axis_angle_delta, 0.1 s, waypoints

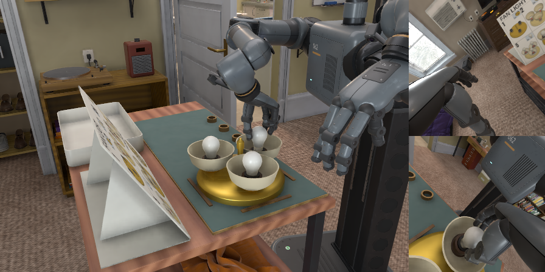R 377 159 129, 0 0 -100, -87 -49 0, 52, tips 17 13 123, 27 80 125, 6 82 125, -13 41 67. L 352 572 277, 0 0 -100, -94 -35 1, 96, tips 17 13 122, 29 -106 123, 6 -107 125, -18 -107 121. Camera 630 1012 518, -11 -90 -41, -99 13 -3

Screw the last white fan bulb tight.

right position: 0.0 0.0 0.0; rotation: 0.07 0.34 -0.94 0.5; gripper: 5.1; thumb: -0.1 -0.1 0.0; index: 0.0 0.0 0.0; middle: 0.0 0.0 0.0; ring: 0.0 0.0 0.0
left position: 0.0 0.0 0.0; rotation: 0.95 0.29 0.09 0.2
